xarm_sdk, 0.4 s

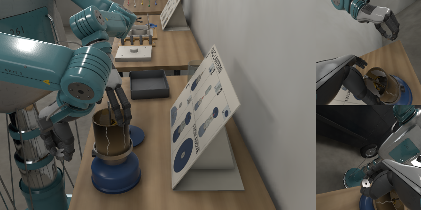R 465 -296 217, 0 -1 -100, -95 30 0, 19, tips 15 29 124, 24 64 125, 6 62 125. L 466 -117 216, 0 0 -100, -87 50 0, 96, tips 15 18 120, 21 -112 121, 4 -111 122. Base. Camera 858 -667 608, -37 79 -49, 91 42 -2
right.set_servo_cartesian([465.0, -296.2, 217.1, -180.0, -0.3, -107.6])
right.set_gripper_position(168)
right.move_thumb(14.8, 29.0, 123.8)
right.move_index(24.1, 63.6, 125.2)
right.move_middle(5.6, 62.4, 125.0)
left.set_servo_cartesian([465.9, -117.3, 216.2, 179.9, 0.0, -119.9])
left.set_gripper_position(850)
left.move_thumb(15.0, 18.2, 120.1)
left.move_index(21.1, -111.5, 121.1)
left.move_middle(3.9, -111.1, 122.5)
base.move(0.0, 0.0, 0.0)

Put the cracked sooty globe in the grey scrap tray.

right.set_servo_cartesian([464.9, -296.1, 217.3, -180.0, -0.3, -107.6])
right.set_gripper_position(39)
right.move_thumb(17.4, 41.9, 119.9)
right.move_index(22.8, 54.6, 122.2)
right.move_middle(5.5, 57.8, 122.7)
left.set_servo_cartesian([465.7, -117.0, 193.0, 180.0, 0.0, -119.9])
left.set_gripper_position(767)
left.move_thumb(15.1, 5.9, 124.8)
left.move_index(21.1, -93.7, 125.7)
left.move_middle(4.0, -93.0, 125.3)
base.move(0.0, -0.2, 0.0)
